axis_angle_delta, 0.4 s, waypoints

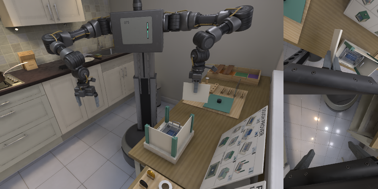R 490 -257 937, 0 0 -100, 0 100 0, 110. L 371 389 998, 0 0 -100, 98 -21 0, 3. Base. Camera 1212 241 1413, -86 -19 -47, -18 98 -6

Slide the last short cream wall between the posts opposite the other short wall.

right position: 0.0 0.0 0.0; rotation: 0.95 -0.31 0.05 0.1
left position: 6.9 -8.3 1.6; rotation: -0.02 -0.01 -1.00 13.4; gripper: 0.0
base: 0.0 0.0 0.0
